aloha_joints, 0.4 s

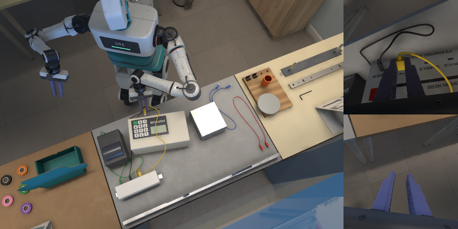R joints 38 68 -22 137 -114 105 40, 409 -332 210, 42 -11 -90, 13 -98 18, 24. L joints 84 36 -101 137 -123 96 122, 363 147 97, 37 13 -92, -33 94 0, 16. Torso joints 358. Base. Camera 832 436 1458, -33 -9 -94, -21 98 -1
[1.471, 0.632, -1.761, 2.393, -2.154, 1.675, 2.123, 0.12, 0.669, 1.190, -0.388, 2.390, -1.996, 1.831, 0.693, 0.19, 0.358, 0.000, 0.000, 0.000]

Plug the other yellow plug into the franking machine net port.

[1.384, 0.625, -1.847, 2.339, -2.310, 1.643, 2.153, 0.07, 0.667, 1.191, -0.388, 2.391, -1.996, 1.829, 0.693, 0.19, 0.358, 0.000, 0.000, 0.000]
